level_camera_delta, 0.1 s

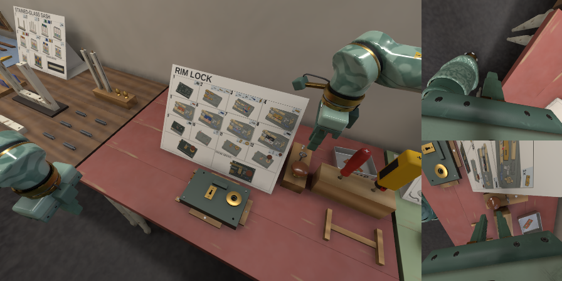R 260 366 326, -1 100 0, 44 0 90, 22. L -333 467 194, 0 100 0, 21 0 98, 0. Base. Head 0 48. Camera 565, 0 74 67, 100 0 0

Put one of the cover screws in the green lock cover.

R534508532500501500500 L500500500500500500501 B500500500
